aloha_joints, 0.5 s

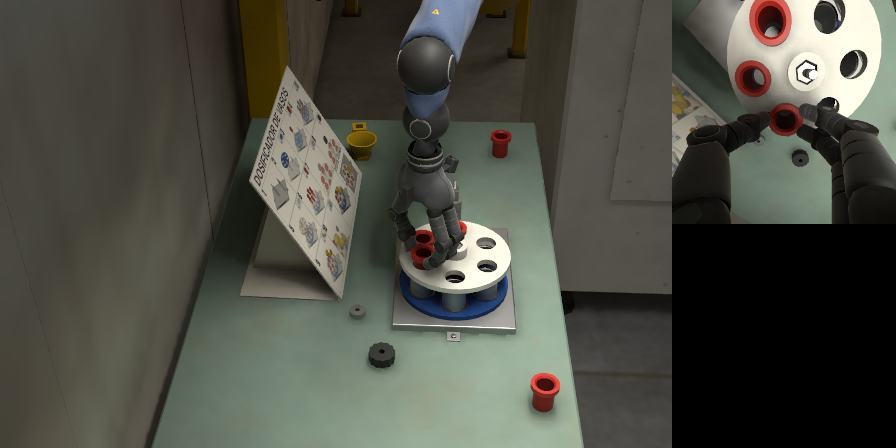R joints 97 28 -116 111 -66 -1 27, 675 -88 943, -1 2 -100, -80 60 2, 34, tips 0 -29 176, 15 28 177, -15 28 178. Torso joints 817. Base. Camera 567 1258 2009, 15 -79 -60, -99 -17 -3
[1.702, 0.497, -2.023, 1.937, -1.148, -0.024, 0.477, 0.23, 0.000, -0.029, 0.176, 0.015, 0.028, 0.177, -0.015, 0.028, 0.178, 0.817, 0.000, 0.000, 0.000]

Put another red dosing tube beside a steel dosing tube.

[1.691, 0.497, -2.026, 1.932, -1.143, -0.035, 0.471, 0.13, 0.000, -0.008, 0.169, 0.015, 0.012, 0.173, -0.015, 0.010, 0.173, 0.817, 0.000, 0.000, 0.000]
